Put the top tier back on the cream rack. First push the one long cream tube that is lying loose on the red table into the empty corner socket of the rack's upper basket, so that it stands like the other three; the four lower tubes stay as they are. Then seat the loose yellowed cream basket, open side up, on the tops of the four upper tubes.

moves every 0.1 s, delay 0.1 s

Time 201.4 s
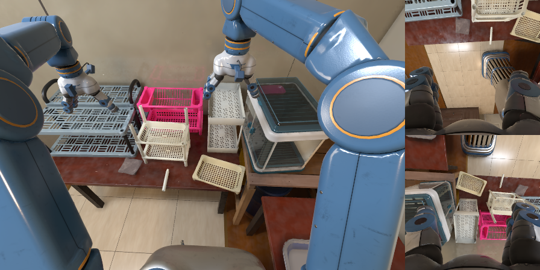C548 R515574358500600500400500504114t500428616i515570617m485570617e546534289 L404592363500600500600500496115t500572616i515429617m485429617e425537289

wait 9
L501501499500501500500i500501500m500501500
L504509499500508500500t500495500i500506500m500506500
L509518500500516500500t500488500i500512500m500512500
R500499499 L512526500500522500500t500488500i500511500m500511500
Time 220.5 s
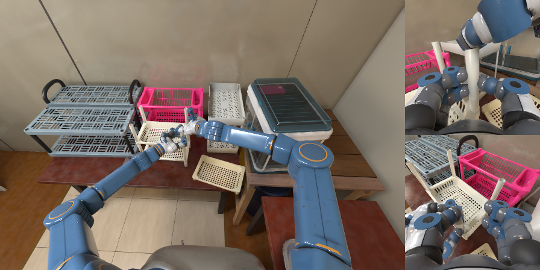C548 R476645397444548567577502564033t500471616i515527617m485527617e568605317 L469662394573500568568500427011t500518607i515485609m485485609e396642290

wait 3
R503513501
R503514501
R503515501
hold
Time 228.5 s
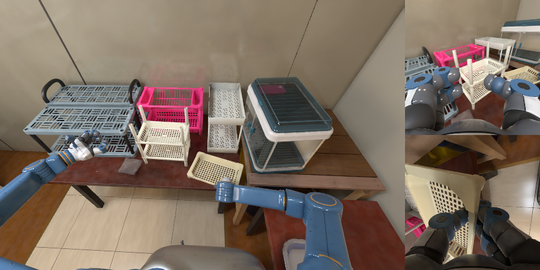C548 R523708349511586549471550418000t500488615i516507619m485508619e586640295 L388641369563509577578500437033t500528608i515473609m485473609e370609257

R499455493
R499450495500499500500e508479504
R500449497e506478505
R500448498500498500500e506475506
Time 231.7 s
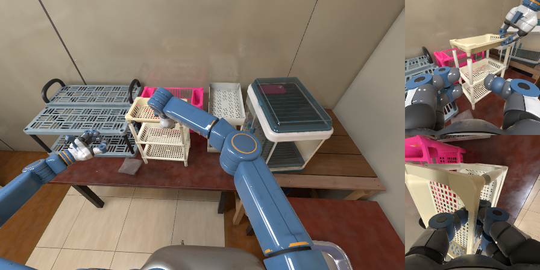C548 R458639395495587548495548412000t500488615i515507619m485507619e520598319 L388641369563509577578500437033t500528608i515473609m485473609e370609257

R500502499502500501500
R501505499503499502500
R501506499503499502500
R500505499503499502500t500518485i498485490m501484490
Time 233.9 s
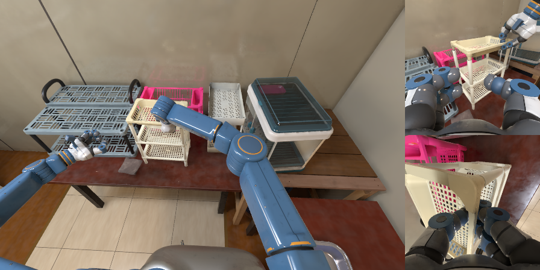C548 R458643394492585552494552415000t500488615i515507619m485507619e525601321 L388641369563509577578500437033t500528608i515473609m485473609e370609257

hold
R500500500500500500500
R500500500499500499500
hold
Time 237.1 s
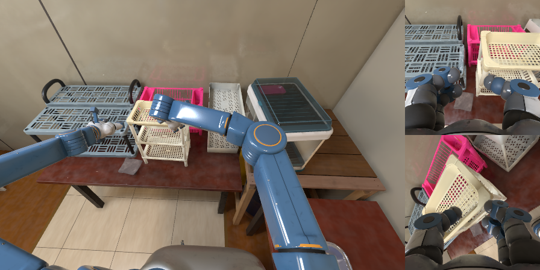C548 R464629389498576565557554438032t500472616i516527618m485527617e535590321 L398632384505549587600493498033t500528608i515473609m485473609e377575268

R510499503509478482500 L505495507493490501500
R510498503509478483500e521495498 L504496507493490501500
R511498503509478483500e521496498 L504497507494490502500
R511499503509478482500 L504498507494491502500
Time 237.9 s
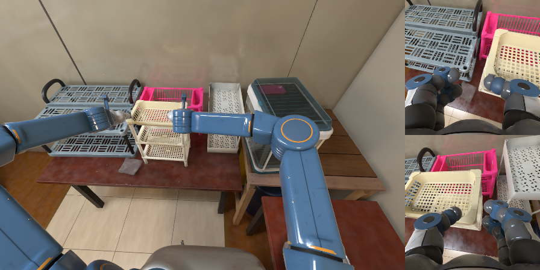C548 R473628392485559579598516507033t500472616i516527618m485527617e551583319 L401630391480563575597500526033t500528608i515473609m485473609e390563284

R506507504505488491500 L502511513
R507512506502494495500 L501510510
R505514506 L501508507
R502513505 L500506505
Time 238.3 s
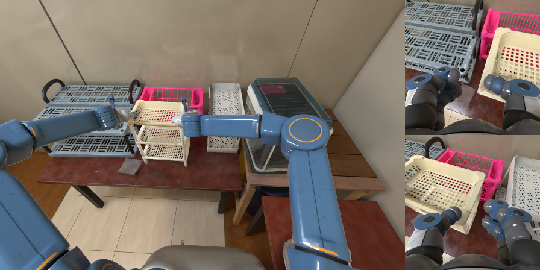C548 R476632394478556580596500526033t500472616i516527618m485527617e556582318 L403635397479564574596500527033t500528608i515473609m485473609e391568290

R500511502e501512502 L500506503
R500508500e502509501 L500506501
R500507500 L500507500
R500510500t500499500 L499509499
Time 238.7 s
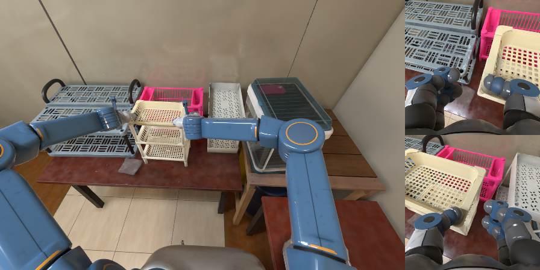C548 R476636396478556580596500527032t500472616i516527618m485527617e556586319 L403637399479564574596500527032t500528607i515473609m485473609e391571291

R500512501500500499500 L499511500t500501501
R501515501 L499514500
R501518502 L498517500498500500500t500502502
R501520502t500498501 L498519501
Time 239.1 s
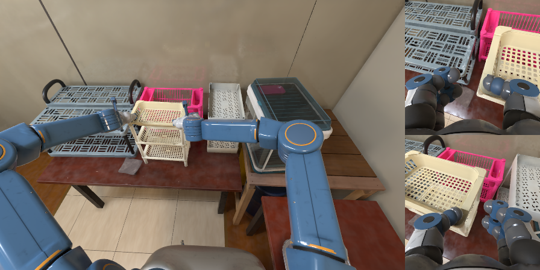C548 R476636396477554581596501527031t500473615i516527618m485527617e555588320 L403638399479563575596499527031t500527606i515473609m485473609e390572293

R501521503t500497501 L497521501t500504503
R501521503 L497521501
R502520503t500496502 L497520501t500505504
Lt500506504
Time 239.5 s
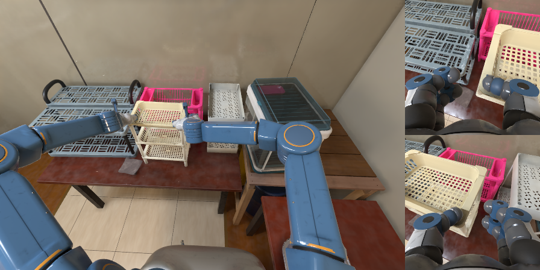C548 R475638397476553581596502527031t500473615i516527618m485527617e555589321 L403639400480562576596498527031t500526606i515473609m485473609e390574294

R501520503t500496502 Lt500506505
L497519501t500507505
R501519503t500496503 L497518501
R501513502t500495503 L498513501t500508505
R500506502 L499506501t500508505
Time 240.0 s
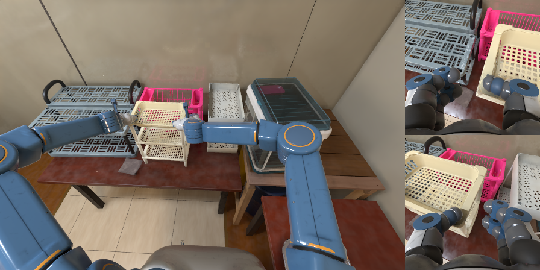C548 R476638397476553581596503527032t500473615i516527618m485527617e555589321 L402639400480562576596498527031t500527606i515473609m485473609e390574294

R499500501 L501500501t500508505
R498493501 L502494502
R499488509 L503488511
R502485521t500500499e494497501 L502485521t500499500e510501512
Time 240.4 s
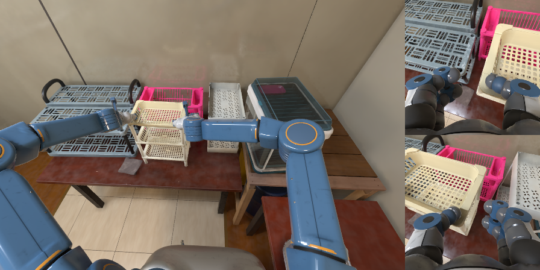C548 R476637395477555580596501527035t500469617i516527618m485527617e555586319 L403638398480564574596499527037t500532611i515473609m485473609e391571291

R504490533502500500500t500503499 L503490532t500496497e514511521
R504496542503500501500 L503496542t500495497e519520529
R505499544503500501500t500502499 L503498544t500496497
R505499541503500501500 L502498541
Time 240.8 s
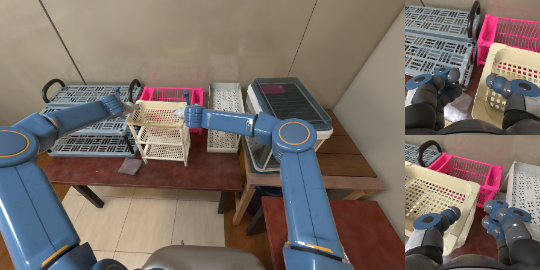C548 R477632409478554581596500527034t500470617i516527618m485527617e551588320 L404633412480564574596500527035t500531609i515473609m485473609e398575301

R504500535503500501500 L502499534
R503502528 L502501528
R502506520502500500500 L501505520
R501508513 L501509512
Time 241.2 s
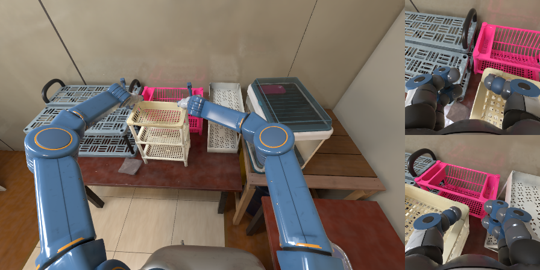C548 R479633425477551583596500527033t500471616i516527618m485527617e541593321 L405634428480565573596500527033t500529608i515473609m485473609e409585312

R501509505 L500509505
R500507501 L500507501
R500507500 L499506500
R500509499 L499508499
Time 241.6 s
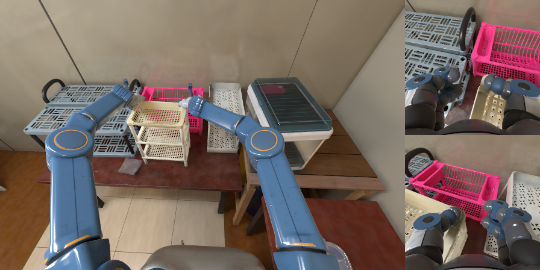C548 R479636429477550584596500527033t500471616i516527618m485527617e537597322 L406637431480564574596500527033t500529608i515473609m485473609e412590315

R500511500 L499511499
R500514500 L498514500
R500517500 L498516500t500501501
R500519500 L498519500t500501502
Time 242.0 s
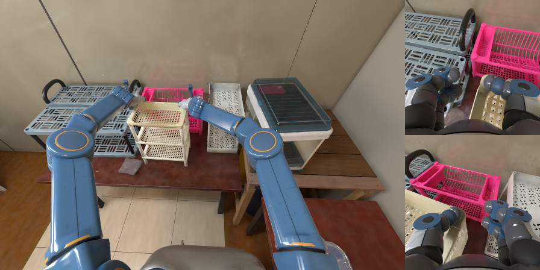C548 R479637429476548584596501527032t500472615i516527618m485527617e537598323 L406638432480563575596499527032t500528607i515473609m485473609e412591316

R500522501 L498522500
R500524501t500499501 L497524500
R499520500 Lt500502502
hold
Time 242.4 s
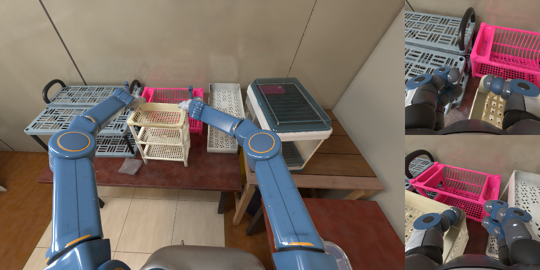C548 R479639430476547585596502526032t500472615i516527618m485527617e536599323 L406640433480562576596498527032t500528607i515473609m485473609e412592317

hold
hold
R500520500t500498502 L498520500t500502503
R500521500 L498521500
Rt500497502
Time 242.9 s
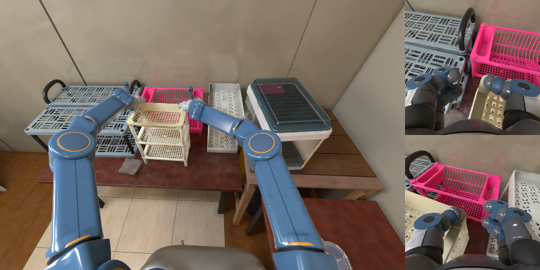C548 R479639430475547585596503526032t500472616i516527618m485527617e536599324 L405639433480562576596497527032t500528607i515473609m485473609e412592317

Rt500497501 L497522500t500503503
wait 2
R499514500 L498514500
R499507500 L499507500
R499500500t500497501 L500500500t500503502
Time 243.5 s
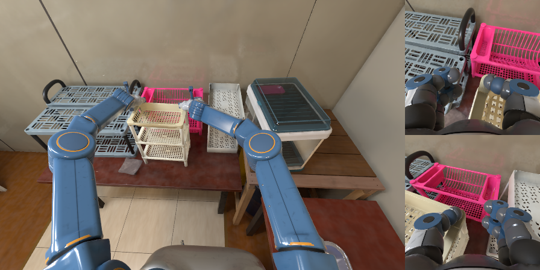C548 R479639430476547585596503526032t500472616i516527618m485527617e537599323 L405639433480562576596497527033t500528608i515473609m485473609e411592317

R499493497 L501493498
R498489487 L500489489
R498488476t500500499e521485499 L498488477t500500499
R498493465t500502499e528489498 L496492464t500498498
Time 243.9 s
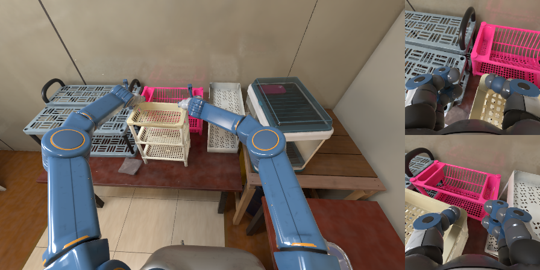C548 R479636426477550584596500527035t500470617i516527618m485527617e539595321 L406637429480564574596499527035t500531610i515473609m485473609e410587313

R497497458 L496498458
R497499458 L496501457e474476470
R497500461 L496501459
R497501466 L496502465
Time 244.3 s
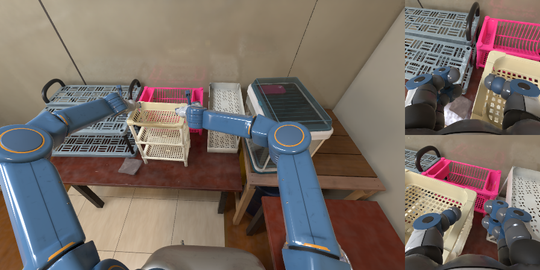C548 R478634410477549584596500527033t500471616i516527618m485527617e551590320 L404635413479564574596500527033t500529608i515473609m485473609e398575301

R497503472 L497503472
R498506480 L498505480
R499508486 L499508486
R499508493 L499508493
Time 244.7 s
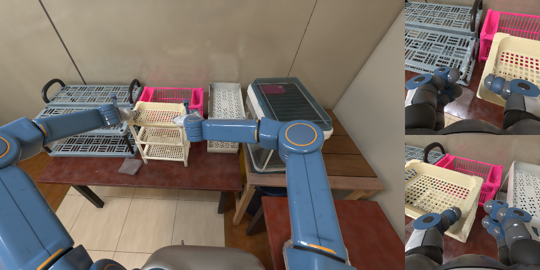C548 R477635397477549584596500527033t500471616i516527618m485527617e556588319 L403636400479564574596500527033t500529608i515473609m485473609e393569293

R499507498 L499507498
R500507500 L500507500
R500508500 L500508500
R500510501e500508501 L499511500
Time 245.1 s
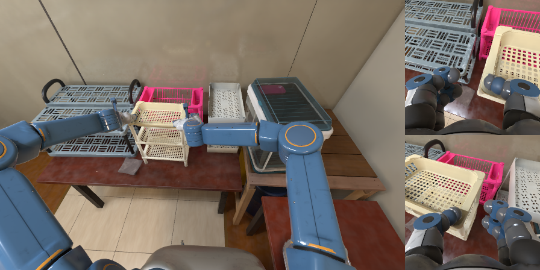C548 R476638396477549584596500527033t500472616i516527618m485527617e556589320 L403639399479564574596500527033t500528608i515473609m485473609e392571292

R500513501e501511501 L499513500
R501516502e500510501 L498516501
R501518502 L498518501t500502502
R501521502t500498501 L497521501
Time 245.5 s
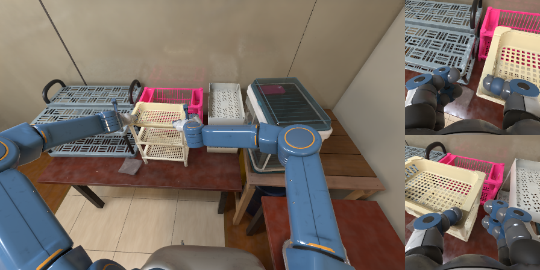C548 R476638396476548585596502527031t500473615i516527618m485527617e556592321 L403639400480563575596499527031t500527606i515473609m485473609e391572294

R501523503 L497523501t500504503
Rt500497502 Lt500505504
R502523504 Lt500506505
R501523504
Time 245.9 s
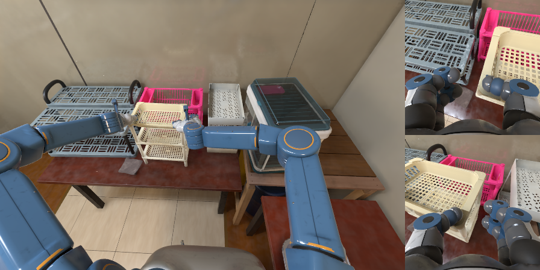C548 R475639397475546585596503527031t500473615i516527618m485527617e556593322 L403640400480562576596498527030t500525605i515473609m485473609e390573295

Rt500497502 Lt500507506
R501522503 L496521501t500508506
R501515503t500496503 L497515501t500508506
R500508502 L499508501t500508506
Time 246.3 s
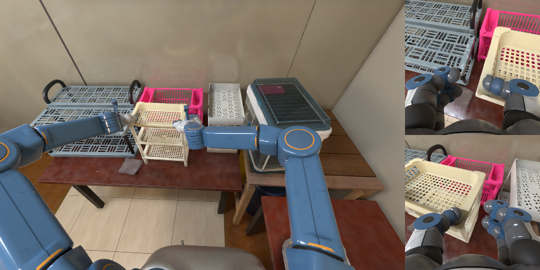C548 R476639397475546585596503527032t500472615i516527618m485527617e557593322 L403640400480562576596498527031t500526606i515473609m485473609e390573294

R499500501 L501501501t500508505e502496500
R498493498t500494501i500503500m500502500 L502494499t500511504i500497500m500497500e502493499
R498483492t500487500i500508500m500508500 L501484494t500517502i500491501m500492501e502485494
R500475484t500486499i500513500m500513500 L499476486t500517503i500486505m500487505e500479486
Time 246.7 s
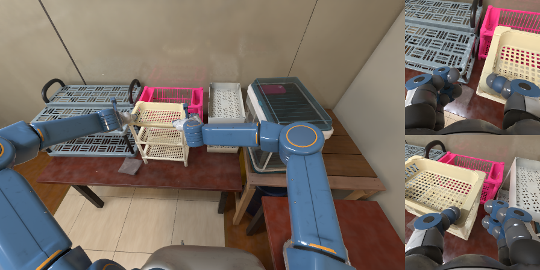C548 R476636394477550584596501527037t500468617i516528618m485528617e557590319 L403637397480564574596499527040t500535611i515472609m485472609e392570291

R502478469502500500500t500485499i500517500m500517500 L495478473504500502500t500513504i500483508m500483508
R503486458504500501500t500485499i500519500m500519500 L490485464509500503500t500511504i500484506m500484506
R504494455505500501500t500483499i500520500m500520500e515497495 L488493461512500504500t500512502i500481504m500480504
R505499456506500501500t500482499i500520499m500520499 L488498461513500504500t500514501i500483501m500483501e474511461
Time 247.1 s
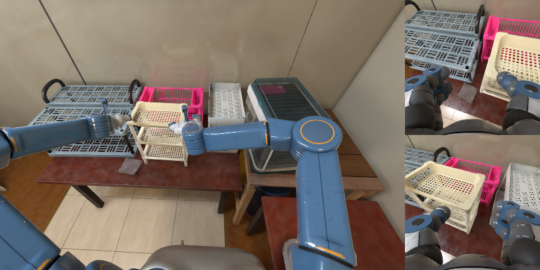C548 R477628380476546586596500527071t500451617i516545618m485545618e561582317 L400629385477557579596500527074t500551615i515455616m485455616e388562281

R505502461505500501500t500481499i500520499m500517500 L489500465512500503500t500517500i500479500m500479500
R504502468504500501500t500485499i500516499m500516499 L490500471511500502500t500515500i500485501m500485501
R503502475504500501500 L492501478509500502500i500491500m500491500
R502502482503501501500 L494500484506500502500i500495499m500496499
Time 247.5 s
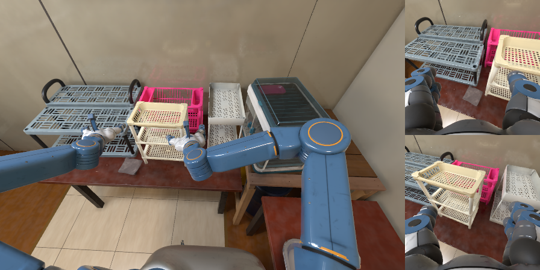C548 R479629364475539589596500527114t500431616i516568618m485567618e566583316 L396629371475541588596500527115t500569616i515432618m485432618e379567265

R501501491 L497500491503500501500m500498499
Li500498500
Li500499500
hold
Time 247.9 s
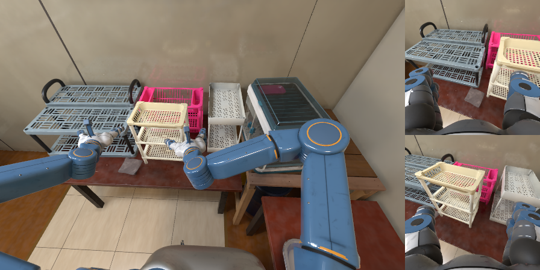C548 R479629360476537590596500526114t500428615i516570617m485570617e566583316 L395629367475538589596500527115t500572616i515429617m485430617e377569260

hold
R500500499
hold
hold
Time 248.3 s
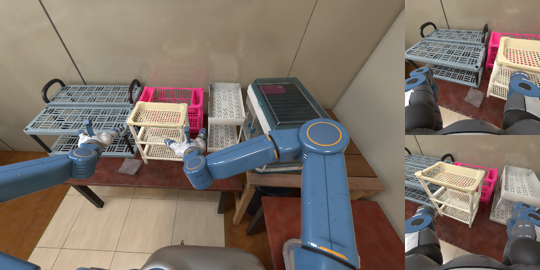C548 R479629360476537589596500526114t500428615i516570617m485570617e565583316 L395629367475538589596500527115t500572616i515430617m485430617e377569260

hold
hold
hold
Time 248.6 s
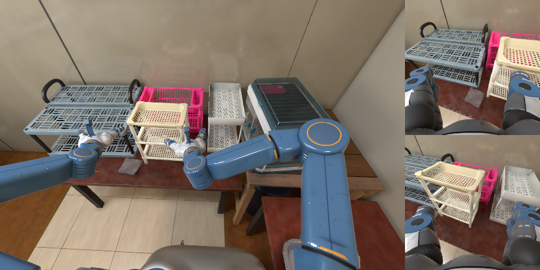C548 R479629360476537589596500526114t500428615i516570617m485570617e565583316 L395629367475538589596500527115t500572616i515430617m485430617e377569260

R500500500
done
